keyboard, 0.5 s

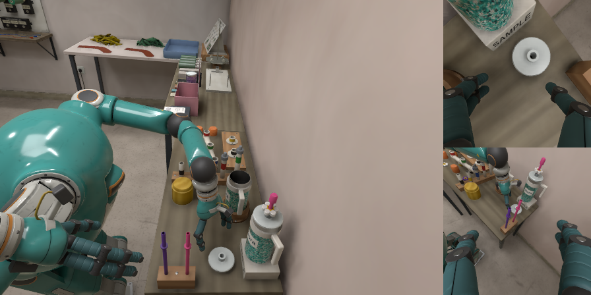R -164 413 266, 61 67 43, 72 -25 -65, 126, tips 0 -75 146, 12 74 147, -12 74 147. L 38 665 476, 21 96 -17, -64 0 -77, 95, tips 0 57 145, 12 -55 147, -12 -56 146. Base. Camera 718, 5 57 82, 100 -9 0

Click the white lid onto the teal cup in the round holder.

L> d5 r3 s17 q7
